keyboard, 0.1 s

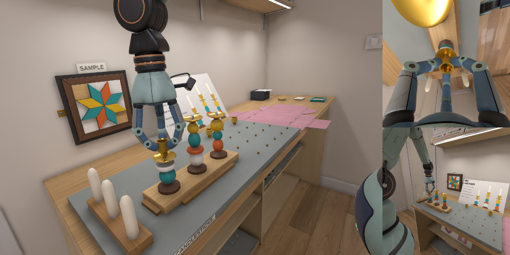R -78 152 380, 0 100 -1, 9 -1 -100, 23, tips 0 -19 146, 18 9 145, -16 10 145. Base. Camera 1109, -3 31 95, 100 9 0

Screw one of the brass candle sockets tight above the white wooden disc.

> i1 e13 x15
